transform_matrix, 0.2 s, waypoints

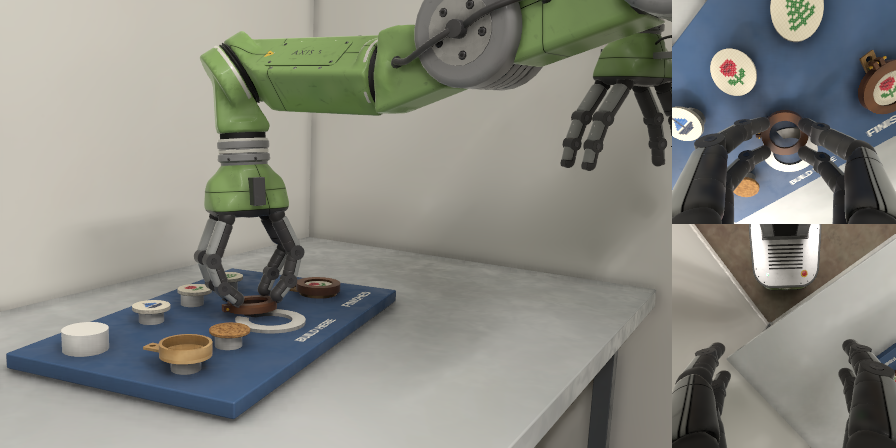R 388 -18 210, 0 0 -100, 0 100 0, 126, tips 18 -74 147, 18 74 147, -18 74 147, -18 -74 147. L 497 431 47, -9 -3 -100, 5 -100 3, 30, tips 19 23 145, 18 -24 145, -18 -23 145, -18 25 146. Base. Camera -307 670 272, 91 -39 -17, -39 -92 3
right matrix: -1.000 0.000 -0.002 0.388 0.000 1.000 -0.001 -0.018 0.002 -0.001 -1.000 0.210; gripper: 0.126; thumb: 0.018 -0.074 0.147; index: 0.018 0.074 0.147; middle: -0.018 0.074 0.147; ring: -0.018 -0.074 0.147
left matrix: 0.995 0.045 -0.091 0.497 0.042 -0.999 -0.034 0.431 -0.092 0.030 -0.995 0.047; gripper: 0.030; thumb: 0.019 0.023 0.145; index: 0.018 -0.024 0.145; middle: -0.018 -0.023 0.145; ring: -0.018 0.025 0.146
base: 0.000 0.000 0.000

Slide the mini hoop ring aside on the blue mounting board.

right matrix: -1.000 0.000 -0.001 0.388 0.000 1.000 -0.001 -0.018 0.001 -0.001 -1.000 0.210
left matrix: 0.984 -0.164 -0.073 0.505 -0.166 -0.986 -0.028 0.426 -0.067 0.040 -0.997 0.051; gripper: 0.015; thumb: 0.018 0.023 0.145; index: 0.018 -0.020 0.144; middle: -0.018 -0.020 0.144; ring: -0.018 0.019 0.145
